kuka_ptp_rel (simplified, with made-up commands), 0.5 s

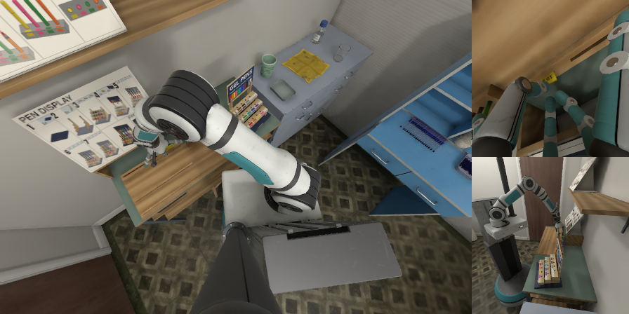R joints -62 46 96 -23 24 50, 391 539 933, 26 16 -95, 81 49 31, 14, tips 0 -15 146, 112 -36 130, 9 12 147, -9 12 147, -113 -37 129. Torso joints 786. Base. Camera -3 185 1705, 36 -4 -93, -11 -99 0

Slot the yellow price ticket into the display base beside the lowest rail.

PTP_REL {A1 0.16, A2 1.24, A3 -1.14, A4 -0.01, A5 -0.10, A6 -0.13}
